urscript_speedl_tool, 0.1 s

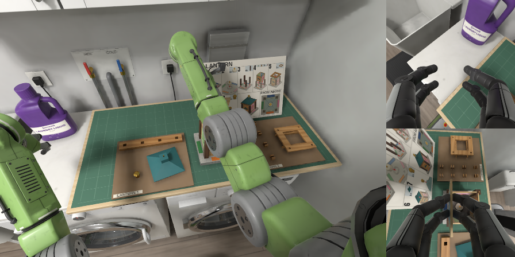R 95 475 560, 51 86 4, 19 -6 -98, 0, tips 19 -5 145, 18 8 146, -18 6 146, -18 -7 146. L -536 510 331, -46 82 33, 58 0 82, 50, tips 18 33 146, 18 -33 146, -18 -33 147, -18 33 146. Base. Camera 711, 0 75 66, 100 0 0

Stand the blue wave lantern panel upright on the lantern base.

speedl(in_tool([-0.005, -0.003, 0.018, 0.00, 0.00, 0.00]), a=5) # right
rq_move(255) # right
set_thumb([0.000, 0.000, 0.000]) # right
set_index([0.000, 0.000, 0.000]) # right
set_middle([0.000, 0.000, 0.000]) # right
set_ring([0.000, 0.000, 0.000]) # right
speedl(in_tool([0.000, 0.000, 0.000, 0.00, 0.00, 0.00]), a=5) # left
rq_move(155) # left
set_thumb([0.000, 0.000, 0.000]) # left
set_index([0.000, 0.000, 0.000]) # left
set_middle([0.000, 0.000, 0.000]) # left
set_ring([0.000, 0.000, 0.000]) # left
set_base([0.000, 0.000, 0.00])
